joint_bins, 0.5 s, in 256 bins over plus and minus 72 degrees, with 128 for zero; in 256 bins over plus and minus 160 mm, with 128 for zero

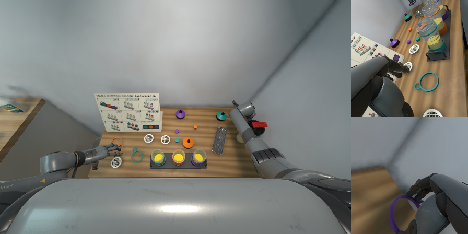R joints 19 24 -10 50 -11 -57 81, 575 -500 885, -1 -1 -100, 42 -91 1, 72, tips 16 5 123, 28 93 125, 6 95 124, -13 42 56. L joints -47 98 -24 122 23 9 18, 257 362 970, 0 1 -100, -64 77 1, 96, tips 17 20 118, 30 -112 121, 6 -115 120, -19 -114 117. Torso joints 887. Base. Head 0 58. Camera 119 0 1628, 53 0 -85, 0 -100 0

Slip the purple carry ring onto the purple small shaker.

129 128 128 126 128 129 128 154 128 128 128 128 128 128 128 128 128 128 128 128 130 127 125 128 128 128 128 255 128 128 128 128 128 128 128 128 128 128 128 128 140 128 128 128 128 128
